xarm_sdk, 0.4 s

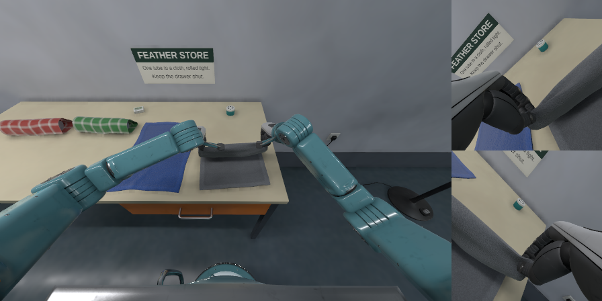R 571 -155 925, 12 0 -99, 99 8 12, 0, tips 16 44 121, 17 60 125, 3 56 123. L 549 95 926, 12 2 -99, -99 -8 -12, 0, tips 14 -43 122, 19 -59 125, 4 -57 124. Base. Head 0 49. Camera 142 0 1373, 66 0 -75, 0 -100 0
right.set_servo_cartesian([570.8, -155.4, 924.8, 173.0, 0.4, 94.8])
right.set_gripper_position(0)
right.move_thumb(15.5, 43.8, 121.5)
right.move_index(16.6, 60.0, 125.1)
right.move_middle(3.4, 55.8, 123.5)
left.set_servo_cartesian([549.2, 94.8, 925.5, -173.2, 0.3, -85.1])
left.set_gripper_position(4)
left.move_thumb(13.6, -42.7, 122.2)
left.move_index(18.7, -59.1, 125.1)
left.move_middle(4.4, -57.3, 124.3)
base.move(0.0, 0.0, 0.0)
head.move(0.1, 48.8)

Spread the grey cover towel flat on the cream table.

right.set_servo_cartesian([544.2, -154.5, 900.7, 165.9, 0.1, 94.8])
right.move_thumb(18.6, 66.1, 110.0)
right.move_index(19.5, 38.5, 116.2)
right.move_middle(4.7, 49.6, 120.8)
left.set_servo_cartesian([522.2, 92.9, 900.2, -166.2, 0.1, -85.2])
left.set_gripper_position(0)
left.move_thumb(19.0, -67.8, 109.7)
left.move_index(19.7, -38.2, 116.0)
left.move_middle(4.5, -50.1, 120.7)
base.move(0.1, 0.0, 0.0)
